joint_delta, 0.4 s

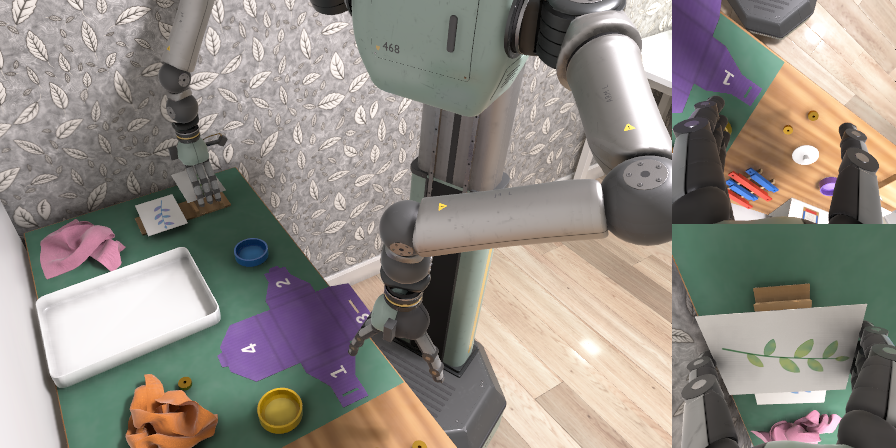R joints 61 95 -118 96 -32 -3 21, 212 -606 834, 0 0 -100, 38 92 0, 126, tips 0 -86 139, 23 83 141, 0 83 141, -23 83 141. L joints 78 38 -106 110 -70 -17 78, 431 165 918, 1 0 -100, -13 99 -1, 126, tips 0 76 145, 23 -74 147, 0 -74 147, -23 -74 147. Torso joints 880. Base. Camera 951 448 1705, -60 -48 -64, -60 80 -2

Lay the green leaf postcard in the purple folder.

R513518541595439436553500t500502501i500499501m500500501r500500500 L500501500500500500499500 B500500500
